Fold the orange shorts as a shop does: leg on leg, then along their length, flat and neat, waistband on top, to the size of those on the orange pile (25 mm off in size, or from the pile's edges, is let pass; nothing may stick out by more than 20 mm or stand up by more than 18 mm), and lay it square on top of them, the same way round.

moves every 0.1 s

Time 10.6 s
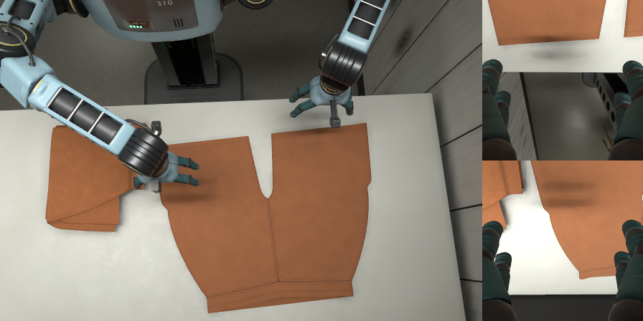C578 R461731296500600500600500505112t519434631i519566631m481566631r481434631e397670339 L550733339500600500400500495112t519566631i519434631m481434631r481566631e576690410

R499499501 L499499501
R494498505
R485497511501500500500
R475495517502500500500
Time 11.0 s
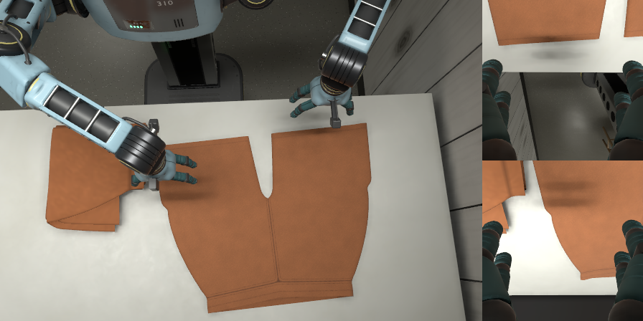C578 R458731297500600501600500505112t519434631i519566631m481566631r481434631e396669339 L551733339500600500400500495112t519566631i519434631m481434631r481566631e576690410

R468493522503500500500
R462491526504500500500
R459490529504500500500
R455490531505500500500
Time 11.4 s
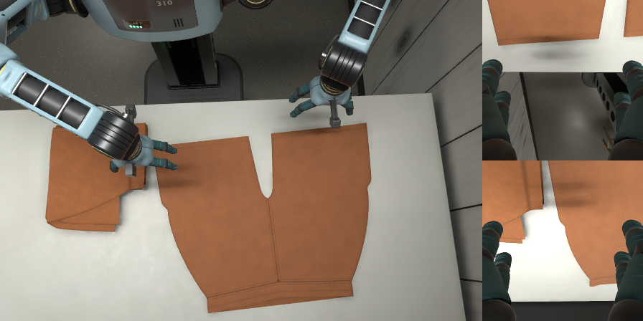C578 R446728305500600504600500505112t519434631i519566631m481566631r481434631e383665343 L550733339500600500400500495112t519566631i519434631m481434631r481566631e576690410

R452490533505500500500
R450490534505500501500
R449489535505500501500
R449489536506500501500
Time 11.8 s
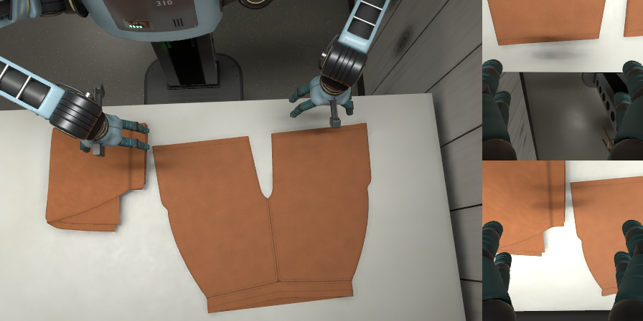C578 R432725315500600508600499505112t519434631i519566631m481566631r481434631e367664350 L550733339500600500400500495112t519566631i519434631m481434631r481566631e576690410

R449489535506500501500
R450490535506500501500
R452490533506500501500
R455491532505500501500
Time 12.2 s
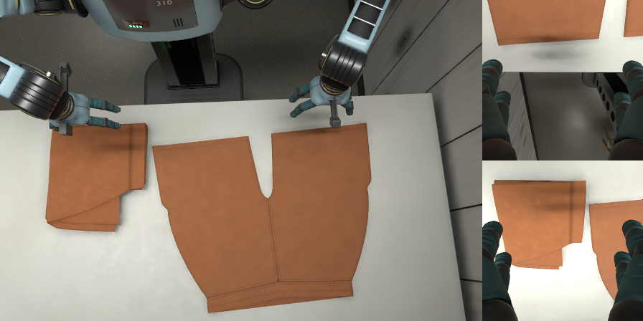C578 R414721327500599514600499505112t519434631i519566631m481566631r481434631e351666359 L550733339500600500400500495112t519566631i519434631m481434631r481566631e576690410

R458491529505500501500e468513528
R462492526504500501500
R466493523504500501500
R475495517
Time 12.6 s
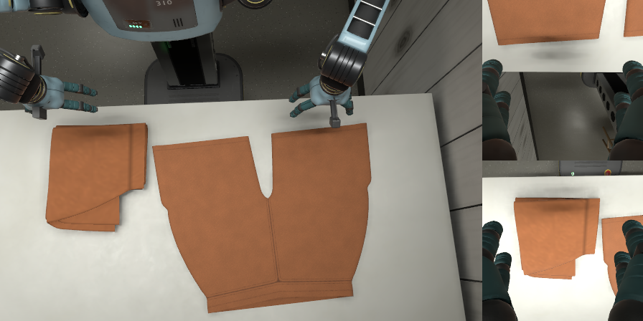C578 R402719336500598518600499505112t519434631i519566631m481566631r481434631e340671368 L550733339500600500400500495112t519566631i519434631m481434631r481566631e576691410

hold
hold
L500500501
hold
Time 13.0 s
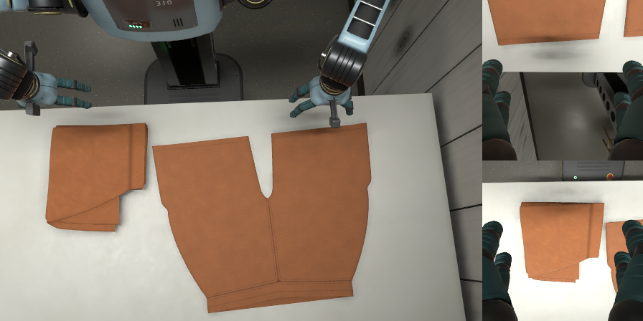C578 R400719337499598519600500505112t519434631i519566631m481566631r481434631e338673370 L550733339500600500400500495112t519566631i519434631m481434631r481566631e576691410

hold
R499499502
Rt500501500i500499500m500499500r500501500 Lt500499500i500501500m500501500r500499500
R499503496500501500500t500512500i500488500m500488500r500512500 L495502500500501500500t500488500i500512500m500512500r500488500
R499508487499503500500 L488505498500504500500
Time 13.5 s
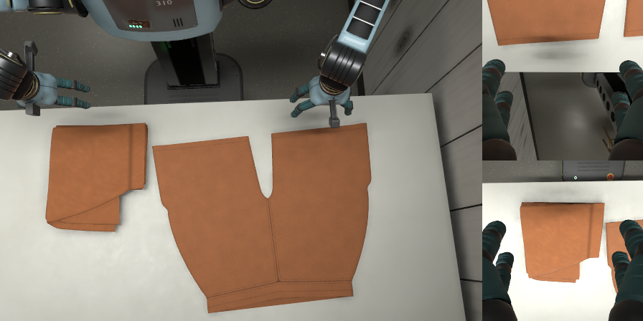C578 R400719336499598519600500504103t519441632i519560632m481560632r481440632e338673370 L550734339500600500400500496104t519559632i519439632m481439632r481561632e576691410

R498514477499506501500t500511500i500489500m500489500r500511500 L479509496500506500500t500489500i500511500m500511500r500489500
R497518470498508501500t500511499i500490499m500490499r500510499 L473512493500508500500t500489500i500511500m500511500r500489500
R497521465497509501500t500511500i500489500m500489500r500511500 L469514492500509500500t500489500i500511500m500511500r500489500
R497523461496510501500t500511500i500489500m500489500r500511500 L465516492499510500500t500489500i500511500m500511500r500489500e500564454
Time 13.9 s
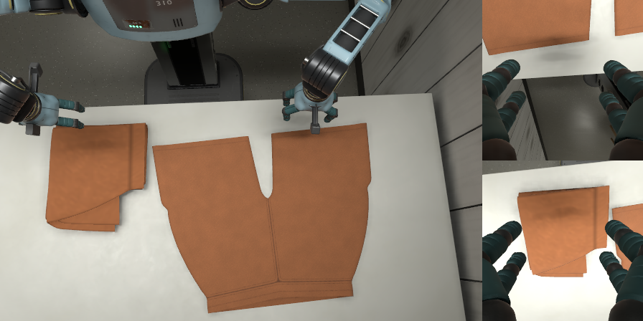C578 R399725326500598518600501495076t519455631i519547631m481547631r481453631e340674366 L541738337500600501400500505077t519546631i519453631m481453631r481547631e578701402

R497525457496511501500t500512500i500489500m500489500r500511500e512499482 L462517491499511500500t500489500i500511500m500511500r500489500e494556454
R497527455496513501500t500512500i500489500m500489500r500511500 L459517491499512500500t500489500i500511500m500511500r500489500e489539456
R496528453496513501500t500512500i500489500m500489500r500511500 L456518490500513500500t500489500i500511500m500511500r500489500e487528457
R496530450495514501500t500505500i500489500m500489500r500511500 L455519490500514500500t500495500i500511500m500511500r500489500e486520460
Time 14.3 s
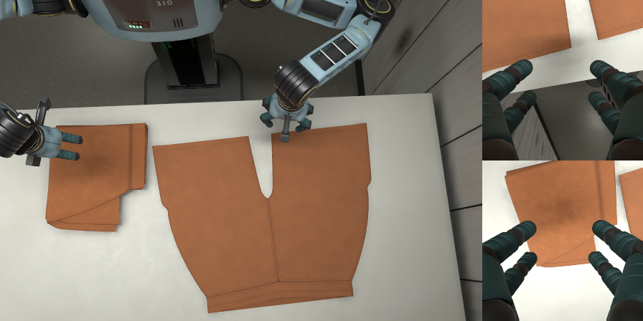C578 R399734311501599515598502482050t519469631i519535631m481535631r481465631e345674359 L528744333500600500402500518052t519533631i519465632m481465632r481535632e576717387

R496530448495514501500t500505500i500495500m500495500r500505500 L454520489500514500500t500495500i500505500m500505500r500495500e484515461
R496531448495514501500i500495500m500495500r500505500 L454520489500514501500t500496500i500505500m500505500r500495500e483510463
R497531448495514502500t500508499i500490498m500490498r500510498 L454521489500514501500t500494499i500506499m500506499r500494499e482506464
R497531448495514502500t500502499i500497499m500497499r500503499e521521470 L454521489499514501500t500488497i500518496m500518496r500482496e481502465
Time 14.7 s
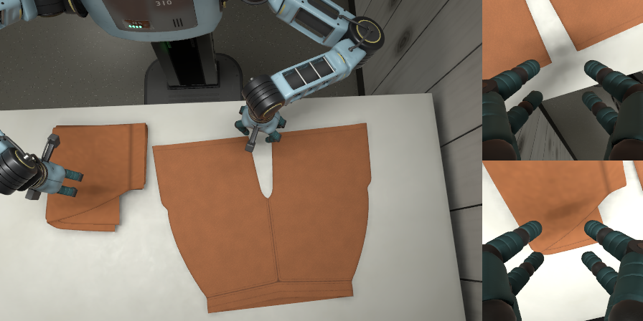C578 R398744293501599511594502466036t519474631i519527631m481527631r481473631e352676350 L513751329501600501406500534039t519527631i519472631m481472631r481528631e570721374

R497531449495514502500t500499500 L455520490499514501500t500500499i500501500m500501500r500499500e480500466
R497530450494513501500 L456519490499513501500t500503500e479497467
R497529452495513501500i500502501m500502501r500498501 L457519490500513501500t500506501e479498469
R497527454495512501500 L460518490500512501500
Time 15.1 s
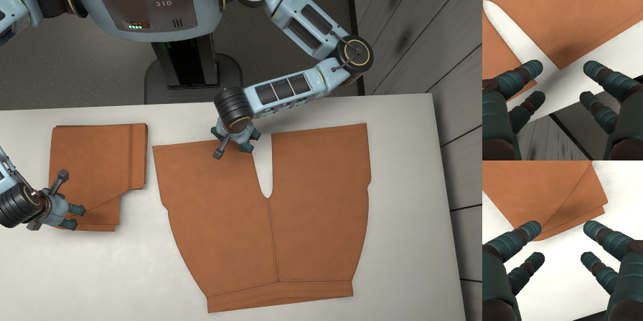C578 R397754276501600506588502452040t519472631i519528631m481528631r481472631e360683341 L498758325501600500412501548039t519528630i519473631m481473631r481527631e563721362

R498525457495512501500 L463517491500511501500
R498523460495511501500 L465515492499510501500
R499520465496510501500 L469514493499509501500
R499518469496508501500 L473512494499509501500
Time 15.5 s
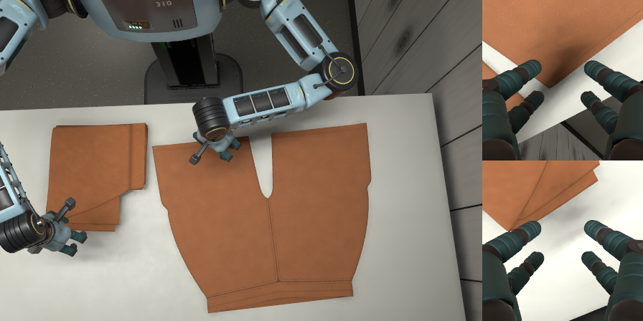C578 R396762263501600503581501442041t519472631i519529631m481529631r481471631e370691334 L487763322500600500419500558040t519528631i519472631m481472631r481528631e555724354

R499513477497506501500 L480509496
hold
L495502500500501500500
L499500501
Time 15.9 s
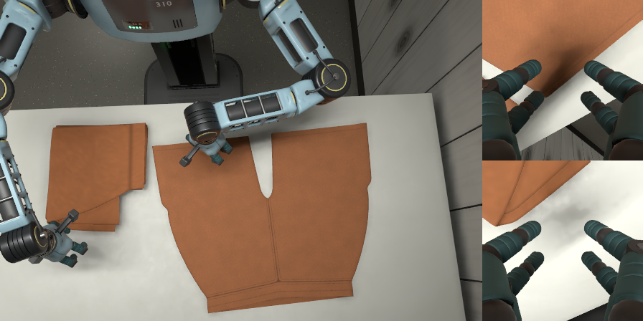C578 R396765258500600501579501439041t519472631i519529631m481529631r481471631e376696331 L483765321500600500421500561040t519528631i519472631m481472631r481528631e551725351

hold
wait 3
L500499502
R500498503
hold
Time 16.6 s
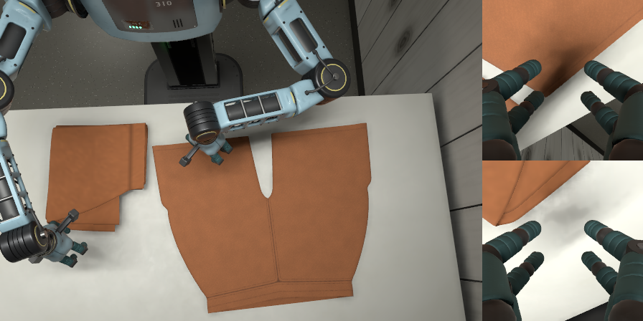C578 R396765258500600500579500439041t519472631i519529631m481529631r481471631e375696331 L483765321500600500421500561040t519528631i519472631m481472631r481528631e551725351

hold
hold
hold
B501501503
B505503511
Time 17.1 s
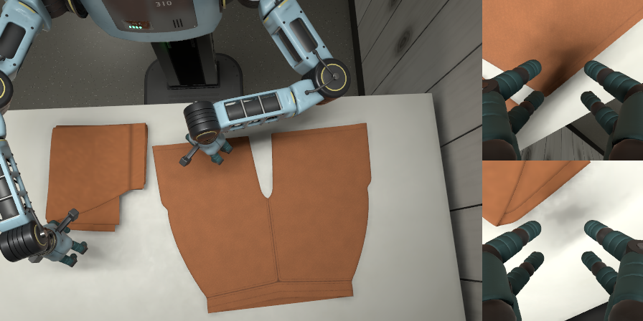C578 R396764258500600500579500439041t519472631i519529631m481529631r481471631e375695331 L483765321500600500421500561040t519528631i519472631m481472631r481528631e551725351

B511506523
L502500500 B517509536
B522513547
B526516556
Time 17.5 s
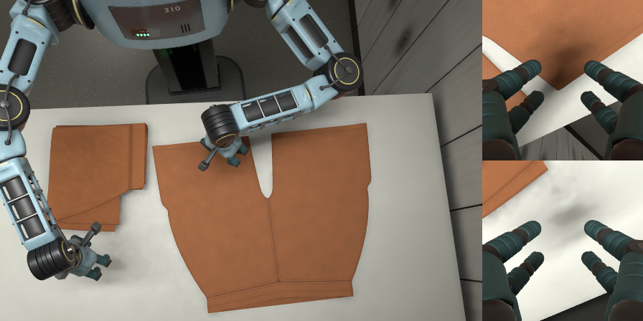C578 R415765248500600500584500446041t519472631i519529631m481529631r481471631e388696318 L495765318501600500416500554040t519528631i519472631m481472631r481528631e561725355

B529518565
B532520572
B535522577
B536523580
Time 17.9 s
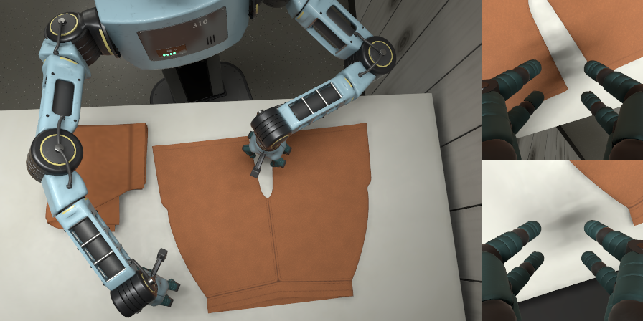C578 R458764232500600500593500464041t519472631i519529631m481529631r481471631e418696296 L523764317500600500407500536040t519528631i519472631m481472631r481528631e580725366

B537524583
B537524583
B536523580
B534522576
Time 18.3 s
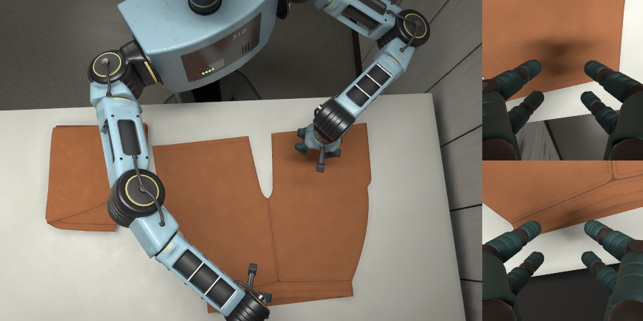C578 R513765225499600500599501487041t519472631i519529631m481529631r481471631e458695277 L556765323500600500401500513040t519528631i519472631m481472631r481528631e600725384

B532520571
B529518564
B525515555
B520512544
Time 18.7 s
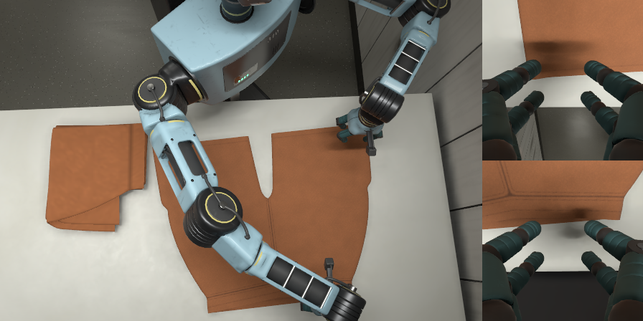C578 R557765229499600500600501506041t519472631i519529631m481529631r481471631e492695270 L580765333500600500400500494040t519528631i519472631m481472631r481528631e612725401

B515509533
B510506522
B505503511
hold
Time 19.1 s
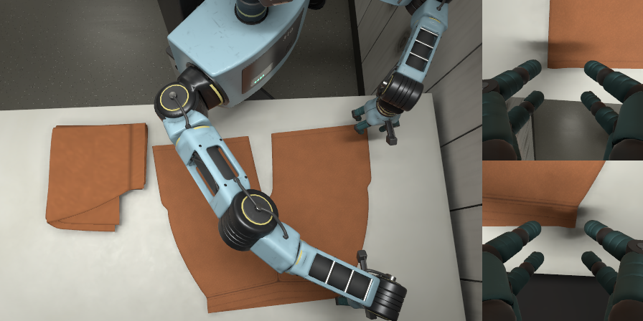C578 R573764233499600500599501513041t519472631i519529631m481529631r481471631e506695269 L589765339500600500401500487040t519528631i519472631m481472631r481528631e616725408

hold
R498500501
hold
hold
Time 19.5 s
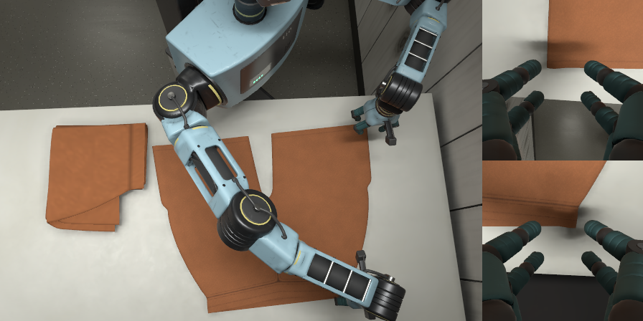C578 R572765233500600500599500513041t519472631i519529631m481529631r481471631e506695269 L589764338500600500401500487040t519528631i519472631m481472631r481528631e616725408

hold
hold
hold
R499507501 L499507501
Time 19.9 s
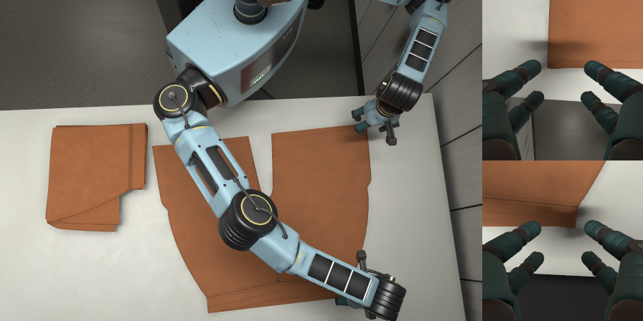C578 R572765233500600500599500513041t519472631i519529631m481529631r481471631e506695269 L589765338500600500401500487040t519528631i519472631m481472631r481528631e616725408

R499515501 L499515501
R498525501 L499525502
R498530501 L499530502
R498533501 L498534502
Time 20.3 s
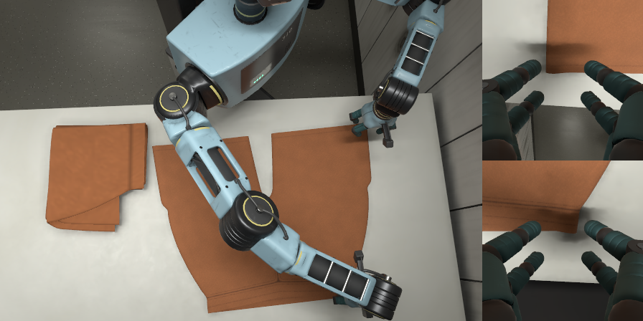C578 R572771233499600500599500513041t519472631i519529631m481529631r481471631e506699269 L589771338500600500401500487040t519528631i519472631m481472631r481528631e615727409

R498535501 L498536502
R498536500 L498536502
R498535500 L498534502
R498531500 L498531502
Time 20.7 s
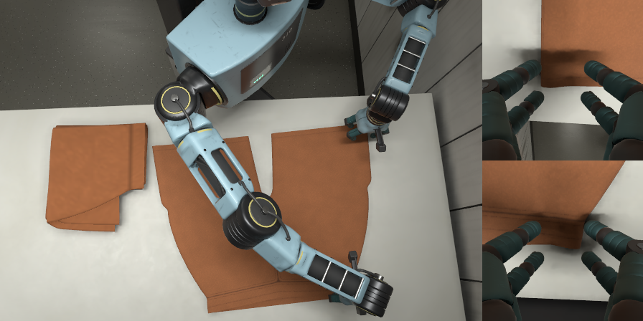C578 R572783232499600500599501513041t519472631i519529631m481529631r481471631e508706269 L588783339500600501401500487040t519528631i519472631m481472631r481528631e614732410

R498525501499500499500 L499525502
R498516501 L499517502
L499508501
hold
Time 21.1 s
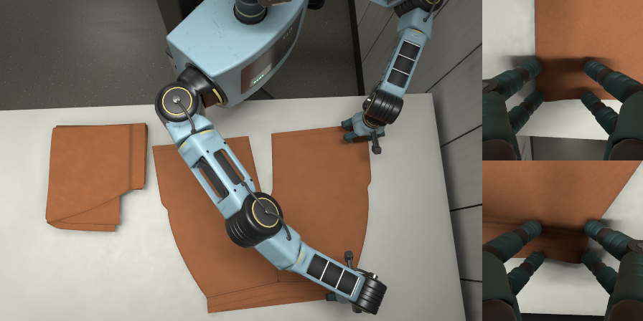C578 R572790232500600500599500513041t519472631i519529631m481529631r481471631e509710270 L588790339500600500401500487040t519528631i519472631m481472631r481528631e613734411

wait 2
R499500501
R499501501 L499501501
R499502502 L499502501
R499502502 L500503501
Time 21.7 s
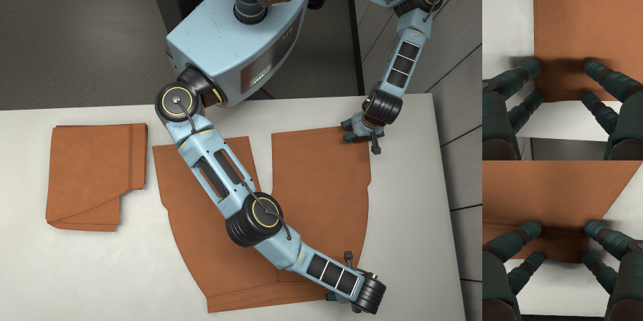C578 R572791232500600500599500513041t519472631i519529631m481529631r481471631e509710270 L588791339500600500401500487040t519528631i519472631m481472631r481528631e613734411

R499503501 L500503501
R499503501
R499503501 L499502501
R499503501 L499502500
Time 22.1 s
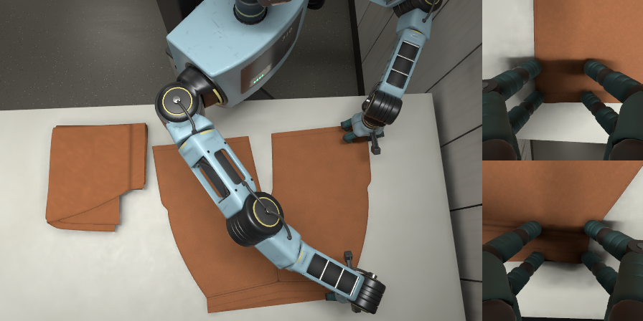C578 R572792232500600500599500513041t519472631i519529631m481529631r481471631e510711270 L588792339500600500401500487040t519528631i519472631m481472631r481528631e612735411

R499503501 L499503500
R499503501
L500503500
hold
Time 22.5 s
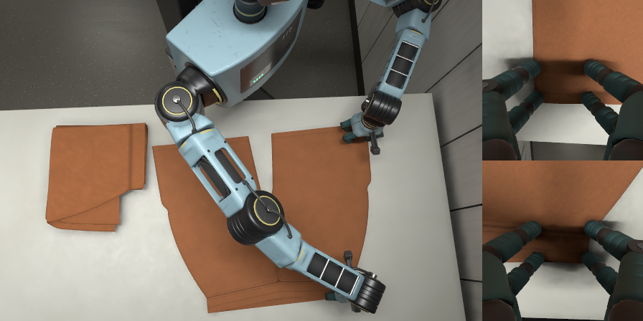C578 R572792232500600499599500512041t519472631i519529631m481529631r481471631e510711271 L588792339500600500401500487040t519528631i519472631m481472631r481528631e612735411

Rr500501500 Lt500500501
Rm500499499
Ri500499499
Lr500501500
Lt500501500m500500499
hold
Rt500505500i500496500m500496500r500505500 L499502500t500495500i500506500m500505500r500495500
R498502501 L498502500
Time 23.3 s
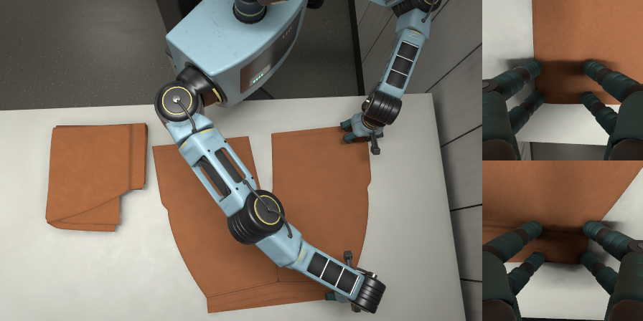C578 R572792232500600499599500512037t519473631i519527631m481527631r481472631e510712271 L588792339500600500401500487036t518527631i519474631m481473631r481527631e612735411

R497502501 L497502500
R496502501t500505500i500496501m500496501r500505500 L497502500t500495500i500506500m500505500r500495500
R496503501t500505500i500496500m500496500r500505500 L497502500t500495500i500506500m500505500r500495500
R496503501t500505500i500496500m500496500r500505500 L497502500t500495500i500506500m500505500
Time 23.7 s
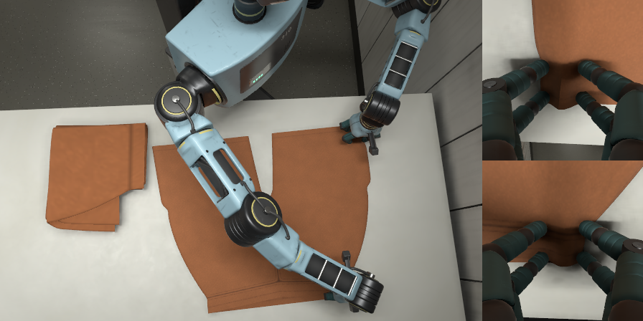C578 R570792232500600499599500513029t519478631i519523631m481523631r481477631e509711270 L587792339500600500401500487025t518522631i519480632m481479631r481522631e612735411

R496502500t500505500i500495500m500495500r500505500 L496502500t500494500i500506500m500505500r500495500
R496502500t500505500i500495500m500495500r500505500 L496502500t500494500i500506500m500505500
R496502500t500505500i500495500m500495500r500505500 L496502500t500494500i500507499m500505500r500496500
R496503500t500505500i500495500m500495500r500505500 L496502500t500494500i500507499m500505500r500496500
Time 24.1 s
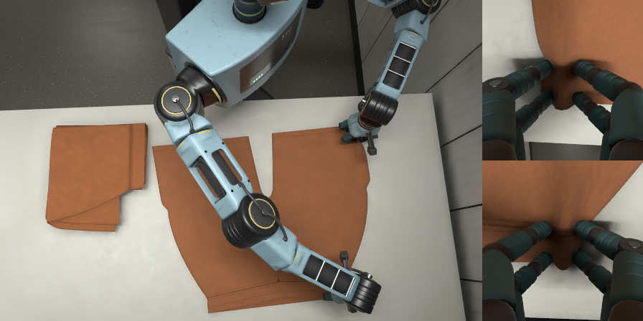C578 R569792232500600499599500513021t519482631i519519631m481518631r481481631e508710269 L586792339500600500401500487018t518518632i519483632m481483631r481518631e612735410

R496503500t500505500i500495500m500495500 L496503500t500493499i500502499m500505500r500496500
R496502500t500505500i500494500m500495500r500505500 L496502500t500493499m500506500r500496500
R496502500t500505500i500494500m500495500r500499500 L497502500t500494500m500506500r500496501
Rt500505500i500494500m500495500 L497502501t500494500m500506500r500495500
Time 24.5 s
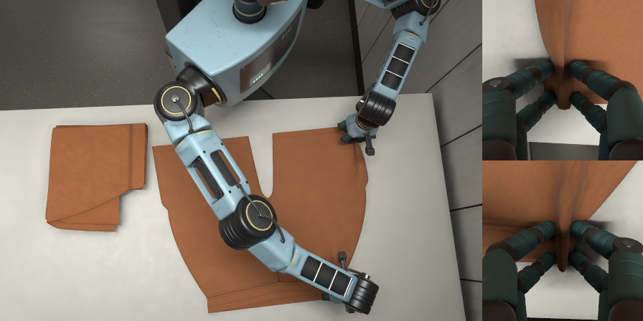C578 R568792232500600500599500513011t519487631i519514632m481513631r481485631e506709268 L584792338500600500401500487011t518511632i519485631m481487632r481515631e612736410

R497502501t500506500i500494500m500495500 Lt500494500m500507499r500495500
Rt500506500i500493500m500495500 Lt500493499m500502499r500494499
Rt500500499i500493499m500495500 Lt500493499r500493499
Ri500492499m500494500 L500502501t500498499r500493499
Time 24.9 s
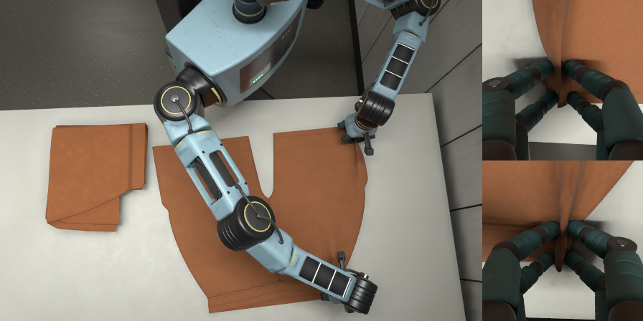C578 R568792232500600500599500513005t518490631i519511632m481508631r481483631e506709268 L584792339500600500401500488007t519507632i519484631m481488632r481511632e612736410

Ri500497499m500494500 Lr500494499
Ri500498499m500494500 Li500501500r500494499
Rt500504499i500491497m500493497r500505499 Lr500493500
Rt500513494i500477488m500481488r500520492 Lt500490496i500514495m500515494r500485494
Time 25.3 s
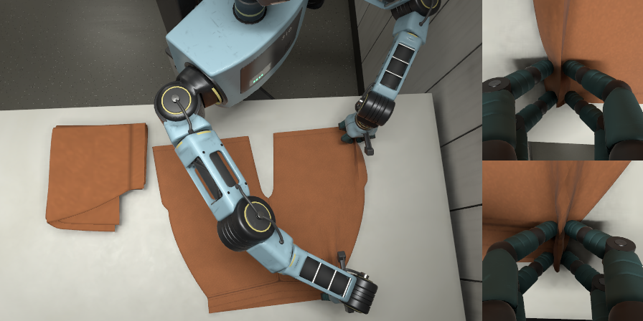C578 R568792232500600500599500513004t518489631i519509632m481503632r481483631e506709268 L584792339500600500401500487007t519507631i519484631m481487632r481509632e612736409

Rt500521489i500466478m500470477r500532483 Lt500481490i500527487m500528485r500473484
R499502500t500524486i500464473m500467473r500535479 Lt500475484i500536477m500537475r500465473
Rt500523487m500467474 Lt500477485i500534478
hold
Ri500464474 Lm500534476
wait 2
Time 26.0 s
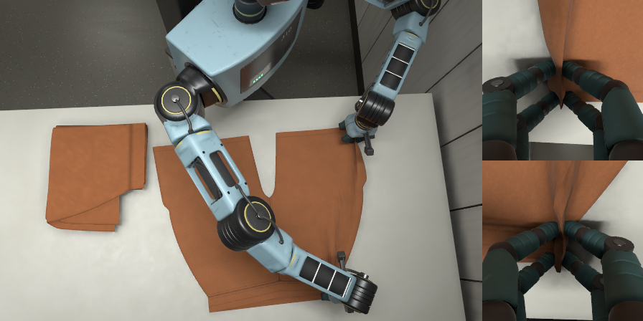C578 R568792232500600500599500513001t518490630i519507631m481503631r481485630e506709268 L584792338500600500401500487001t518504630i519487630m481491630r481507631e612736409

R499499500500500498500 L500495501
R498496500501500497500 L499488500
R497492499501500494500 L498479500
R497488499501500493500 L495472500500499499500
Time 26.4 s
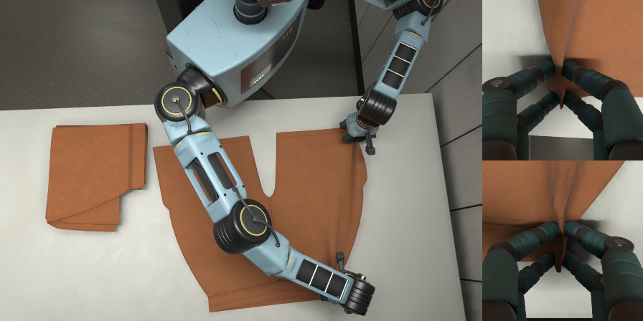C578 R567791232504600501599496513001t518490630i519507631m481503631r481485630e503708266 L584788338500600500401500487000t518504630i519487630m481491630r481507631e612735409

R496486499501500492500 L493467500
R495485500501500491500 L491464499500500498500
R495484500501500490500 L489463499
R494484500501500489500 L487462498501500498500e503483482
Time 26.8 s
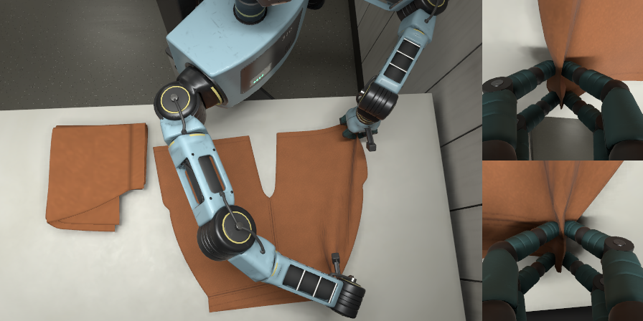C578 R567786232514599502598486513001t518490630i519507631m481503631r481485630e496704263 L581776338502600500401502487000t518504630i519487630m481491630r481507631e613731406

R494483499501500488500 L484462498e505474480
R493483499502500488500r500533480 L482461497501500498500e506464478
R493483499502500488500 L479462498e505459478
R493484499502500488500 L476463497500500498500e501460475
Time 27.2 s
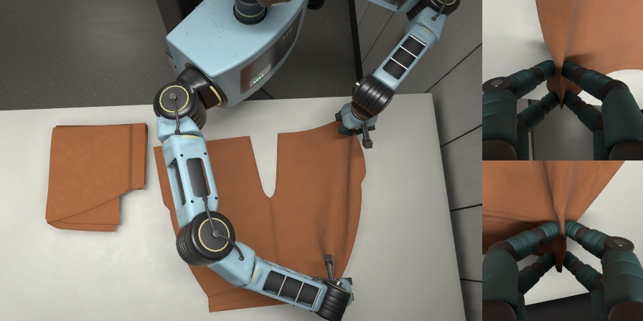C578 R565781231527596504595472512001t518491630i519507631m481504631r481486630e486701260 L575763336504600501401504487000t518504630i519487630m481491630r481507631e615721399

R493485499501500488500 L474466497e497462474
R492486499501500488500 L472468497500500498500e495467474
R492488500501500488500 L471471497
R492489500502500488500 L470475497501500499500
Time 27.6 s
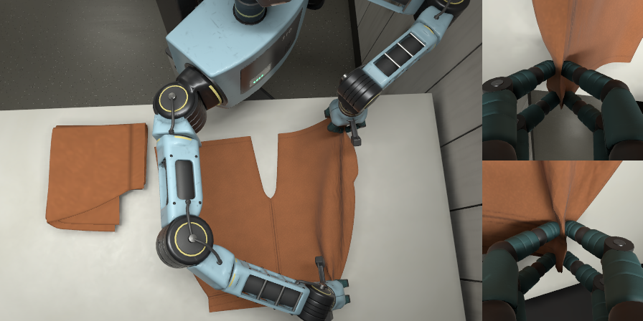C578 R563777231540591505591460512001t518491629i519508631m481504631r481486630e476700259 L566753335506600500401506487000t518504630i519487630m481491630r481507631e614710391

R492491500502500488500 L470479497501500499500e488473474
R492492499502500488500 L470481497e487466477
R492494499501500489500 L470485497500500499500e486464479
R492495500501500490500 L471488497500500499500
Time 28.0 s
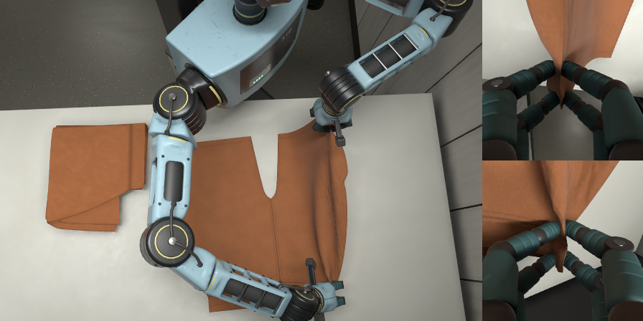C578 R560775230552585507585448511000t518491629i519508632m481504631r481486629e468702259 L556747333508600501401508487000t518504630i519487630m481491630r481507631e610700383

R492496500501500491500 L473491497500500499500
R493497500501500491500m500466473 L475494497500500499500
R494498500501500492500 L478496498
R495499500500500493500 L481497499
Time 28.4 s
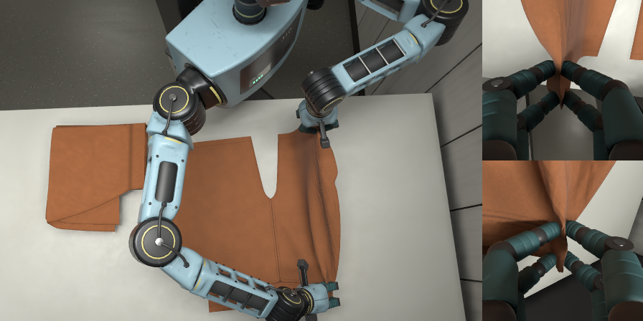C578 R558774230559580508580441510000t518491629i519508632m481504631r481486629e462704259 L548745332509600502401509487000t518504630i519487630m481491630r481507631e605696376

L487498500
hold
R499499501500500499500
L500500502
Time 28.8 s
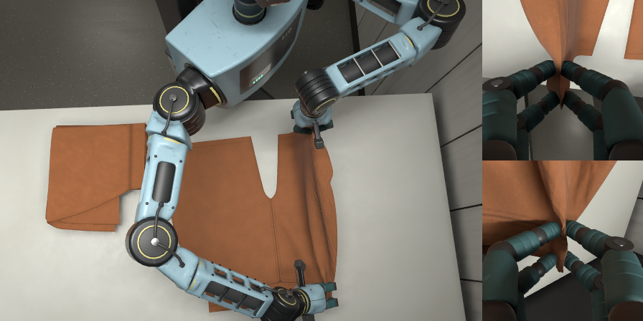C578 R558774229562578508577437510000t518491629i519508632m481504631r481486629e460705259 L545745331509600502401509487000t518504630i519487630m481491631r481507631e603695373

hold
L499500502500500499500
hold
hold
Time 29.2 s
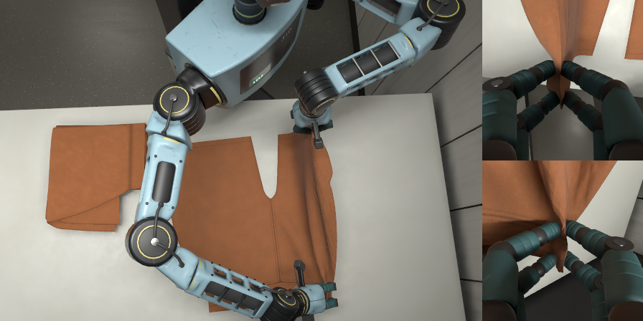C578 R558774229562578508577437510000t518491629i519508632m481504631r481486629e459705259 L545745331510599502401510487000t518504630i519487630m481491631r481507631e603695373

hold
hold
hold
L501499502
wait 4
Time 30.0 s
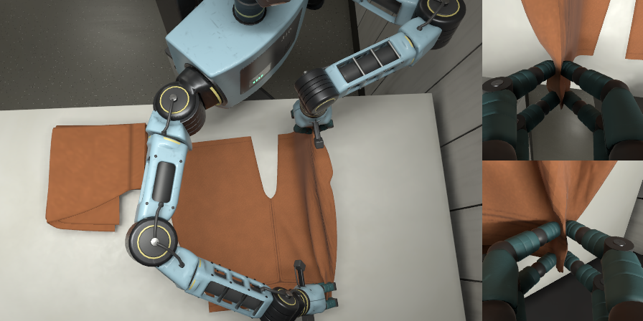C578 R558774229562578508577437510000t518491629i519508632m481504631r481486629e459705259 L545745332510599502401510487000t518504630i519487630m481491631r481507631e603695373

B499499500
B495495500
B486486500
B475475500
